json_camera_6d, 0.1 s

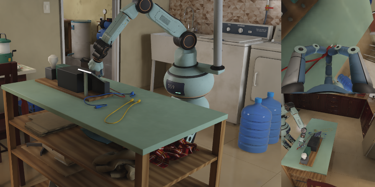R -309 -104 2197, -31 68 66, 52 -47 72, 8, tips 0 -14 133, 7 4 130, -11 9 133. Base. Camera 565, 3 -96 -28
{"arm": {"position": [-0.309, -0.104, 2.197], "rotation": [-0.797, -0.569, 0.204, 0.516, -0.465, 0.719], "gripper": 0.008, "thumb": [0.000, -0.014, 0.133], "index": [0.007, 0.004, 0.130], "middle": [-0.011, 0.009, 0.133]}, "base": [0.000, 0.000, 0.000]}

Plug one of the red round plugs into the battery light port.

{"arm": {"position": [-0.307, -0.110, 2.190], "rotation": [-0.797, -0.569, 0.205, 0.517, -0.466, 0.718], "gripper": 0.000, "thumb": [0.000, -0.011, 0.131], "index": [0.007, 0.004, 0.129], "middle": [-0.007, 0.005, 0.130]}, "base": [0.000, 0.000, 0.000]}
